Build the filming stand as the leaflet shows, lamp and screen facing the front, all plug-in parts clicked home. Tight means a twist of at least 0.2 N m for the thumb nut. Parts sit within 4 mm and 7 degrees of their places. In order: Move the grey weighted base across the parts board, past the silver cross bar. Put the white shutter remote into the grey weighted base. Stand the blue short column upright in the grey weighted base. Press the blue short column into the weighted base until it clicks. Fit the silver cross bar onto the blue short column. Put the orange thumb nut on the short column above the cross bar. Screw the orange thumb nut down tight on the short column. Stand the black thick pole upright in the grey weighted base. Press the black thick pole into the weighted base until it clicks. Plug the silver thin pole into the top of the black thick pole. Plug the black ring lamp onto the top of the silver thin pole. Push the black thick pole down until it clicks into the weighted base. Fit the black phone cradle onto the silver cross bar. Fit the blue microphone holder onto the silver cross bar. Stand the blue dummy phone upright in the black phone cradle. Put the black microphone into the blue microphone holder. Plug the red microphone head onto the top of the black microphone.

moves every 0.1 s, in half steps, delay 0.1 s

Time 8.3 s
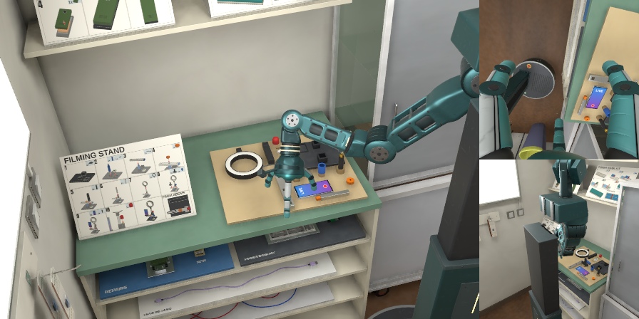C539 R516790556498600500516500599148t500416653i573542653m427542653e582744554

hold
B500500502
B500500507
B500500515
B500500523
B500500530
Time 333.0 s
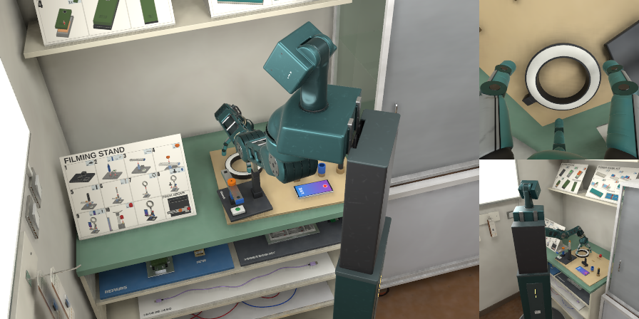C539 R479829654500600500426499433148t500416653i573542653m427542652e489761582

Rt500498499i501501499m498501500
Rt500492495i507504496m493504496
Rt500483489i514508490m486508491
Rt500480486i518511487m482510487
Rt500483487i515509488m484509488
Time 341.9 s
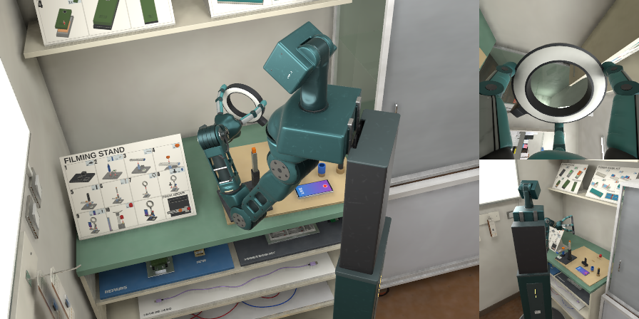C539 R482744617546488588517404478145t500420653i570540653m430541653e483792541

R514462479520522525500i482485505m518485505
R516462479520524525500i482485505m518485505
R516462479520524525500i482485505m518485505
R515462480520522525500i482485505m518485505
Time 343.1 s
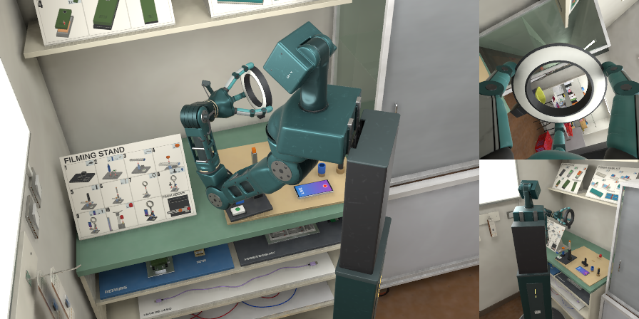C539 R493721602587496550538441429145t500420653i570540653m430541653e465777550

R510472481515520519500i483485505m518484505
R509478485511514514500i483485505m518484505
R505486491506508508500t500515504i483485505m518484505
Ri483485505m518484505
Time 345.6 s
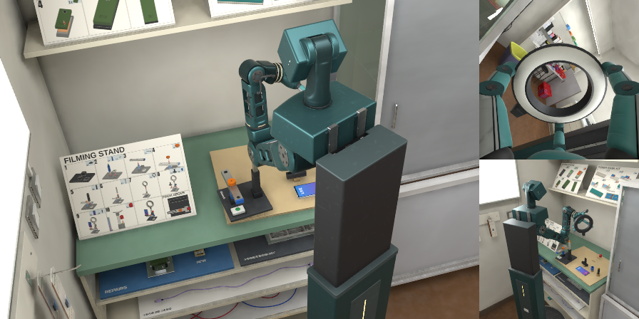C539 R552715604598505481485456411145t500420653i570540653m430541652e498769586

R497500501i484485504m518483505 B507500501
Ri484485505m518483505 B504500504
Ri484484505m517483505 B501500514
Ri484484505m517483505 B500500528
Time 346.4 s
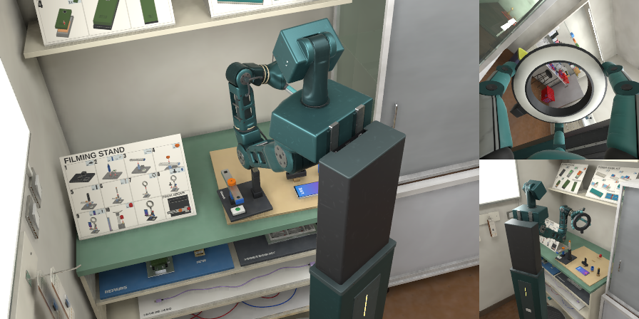C539 R539715607600505492495456410145t500420653i570540653m430541652e487769583

R497500501i484484504m517483505 B500500578
Ri484484505m517483505 B500500578
R501498498i485485504m517483505 B500500576
Ri485485504m517483505 B500500570
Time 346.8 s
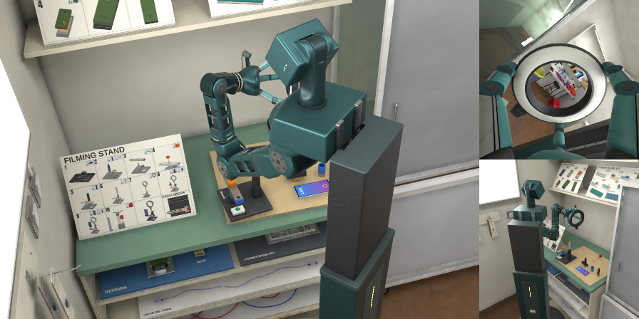C539 R517715606599505513514456411145t500420653i570540653m430541652e472769571

Ri485485504m517483505 B500500560
Rt500515503i485485504m517483505 B500500549
R503500500i485484504m517483505 B500500535
Rt500514503i484484505m517483505 B500500521
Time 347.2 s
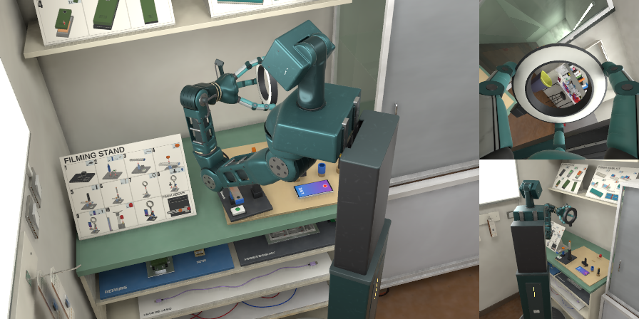C539 R499715601595505531530456415145t500420653i570540652m430541652e462769559

Rt500513503i484484505m517483505
R503500503i484484505m517483505
Rt500514503i484484504m517483505
Ri484484504m517483505
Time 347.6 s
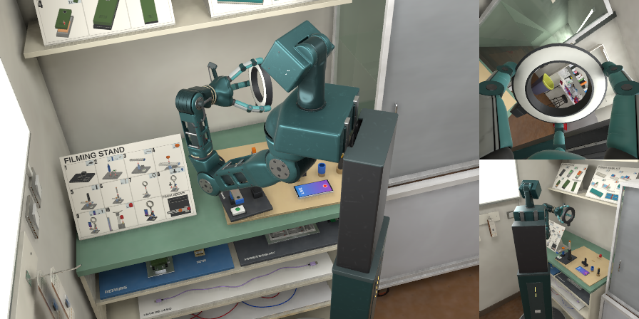C539 R496715600594505534533456416145t500420653i570540653m430541652e460769556

Ri485484504m517482505
R500498497t500513503i485484504m517482505
Ri485484505m517482505
Rt500514503i485484505m517482505
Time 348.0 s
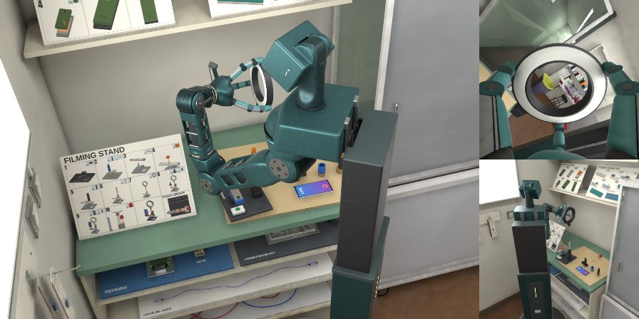C539 R497715600594505534533456416145t500420653i570540652m430541652e460769557

Ri485484504m517482505
Ri485484504m517482505
R500500500i485484504m517482505
R497512503t500513503i485484504m517482505
R494528505499500498500i485484504m517482505
R488554510497500497500i485484504m517482505
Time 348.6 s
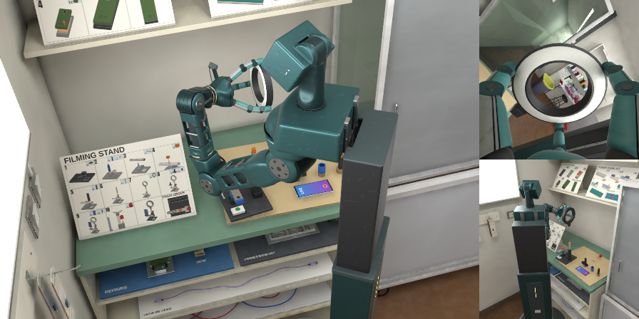C539 R496717600594505534533456416145t500420653i570540652m430541652e460770557

R480576514496500495500t500514503i485484504m517482505
R477594517496500495500i485484505m517482505
R476598518496500495500i485484505m517482505
R477600517496500495500i485484504m517482505
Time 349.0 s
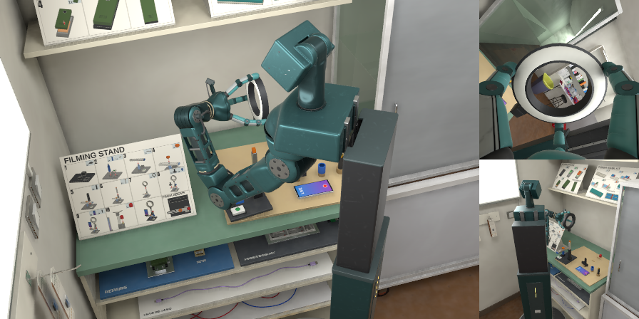C539 R493733603594503534531453417145t500420653i570540653m430541652e467780551

R479598518496500495500i485484504m517482505
R483586514497500497500i485484504m517482505
R488568510497500497500t500513503i485484504m517482505
R492544506i485484504m517482505
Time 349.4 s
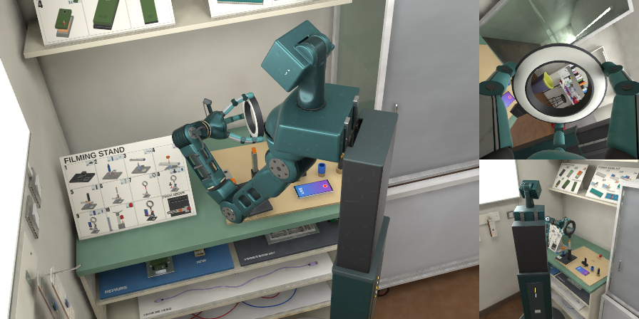C539 R489752607594500533529451418145t500420653i570540653m430541652e476788545

R495524504i485484504m517482505
R500508500t500514503i485484504m517482505
Ri485484504m517482505
R499500498i485484504m517482505
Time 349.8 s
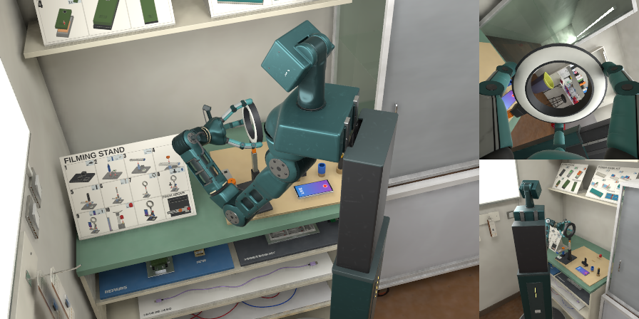C539 R488756607594500533529450418145t500420653i570540652m430541652e478790543

Rt500513503i485484505m517482505
Ri486484504m517482505
Rt500514503i486484504m517481505
Ri485484504m517481505
Ri485484504m517481505
Ri485484504m517481505
R503500500t500513503i486484504m517481505
R503504500500498500500i486484504m517481505
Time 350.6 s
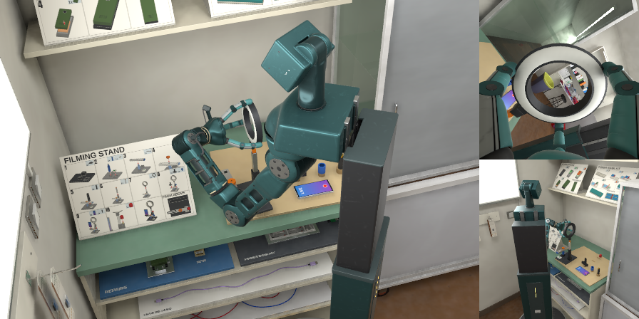C539 R488756607594500533529450419145t500420653i570540652m430541652e478790543

R503508500i486484504m517481505
R503510500t500514503i486484504m517482505
R501510502i486484504m517482505
R500510500i486484504m517482505
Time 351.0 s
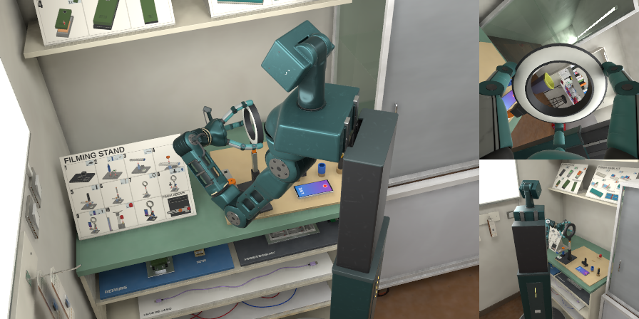C539 R488758607594500534530450419145t500420653i570540652m430541652e479791542

R500508500i486484505m517482505
R500508500i485484505m517482505
Ri485484505m517482505
Ri485484504m517482505
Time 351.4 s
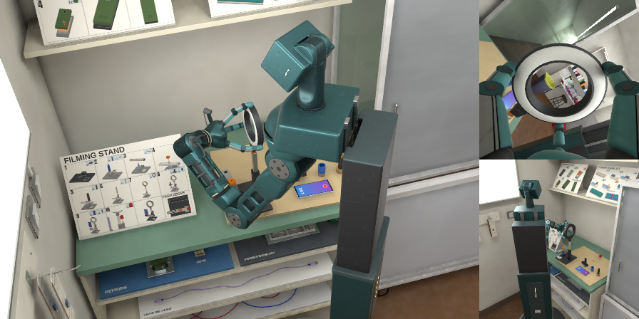C539 R488760607594500534530450419145t500420653i570540653m430541652e480792542

Ri485484504m517482505
Ri485484504m517482505
Rt500513503i486484504m517482505
Ri486484504m517482505
Ri486484504m517482505
R503498500i486484504m517482505
Ri486484504m517482505
Ri486484504m517482505
Ri486484504m517482505
Ri486484504m517482505
R500500500i486484504m517482505
R500504500i486484504m517482505
R502508499i486484504m517482505
